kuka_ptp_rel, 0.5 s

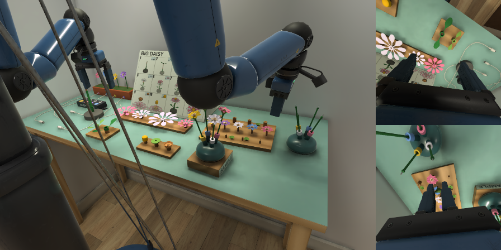R joints 21 5 97 9 -96 -107, 475 -326 141, 16 11 -98, -99 4 -15, 18. L joints 17 -16 131 0 -110 0, 330 292 211, 10 3 -99, -29 96 0, 94. Torso joints 825. Base. Camera -201 -403 455, 75 45 -48, 48 -87 -7

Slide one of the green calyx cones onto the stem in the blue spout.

R: PTP_REL {A1 7.80, A2 4.12, A3 -1.52, A4 10.51, A5 -4.08, A6 11.72}
R: GRIP(13.2)
